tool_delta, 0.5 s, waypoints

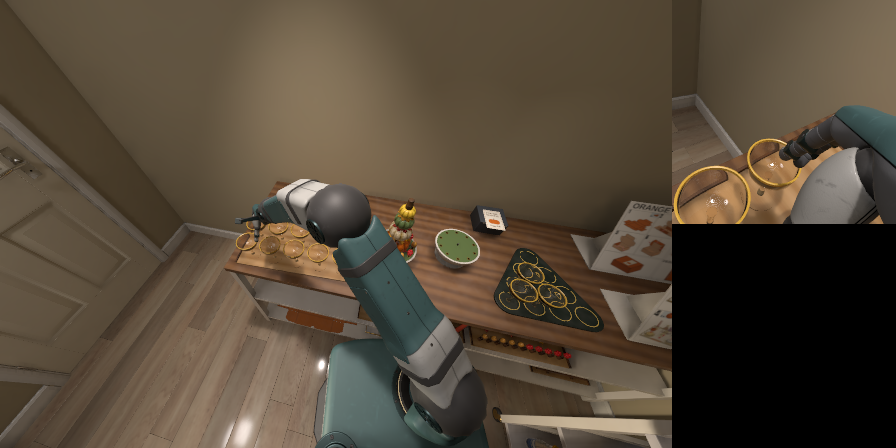R -301 659 528, -36 93 -10, -26 0 97, 91, tips 15 -7 124, 21 96 127, 4 101 125. Base. Camera 858, 0 77 64, 100 0 0

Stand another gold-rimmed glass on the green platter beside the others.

R501499500t500500500i500504499m500500500 B500500427
